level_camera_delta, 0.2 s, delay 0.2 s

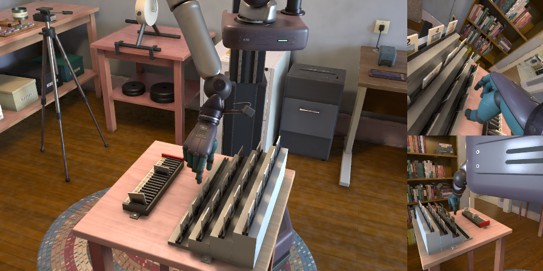R 12 625 858, -1 100 0, -40 0 -92, 34, tips 15 13 124, 15 80 125, 6 44 74, -10 40 66, -21 39 60. Base. Camera 720, 1 51 86, 100 -2 0

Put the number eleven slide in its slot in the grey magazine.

R505507502499495499501t500501500i500500500m500500500r500500500l500500500
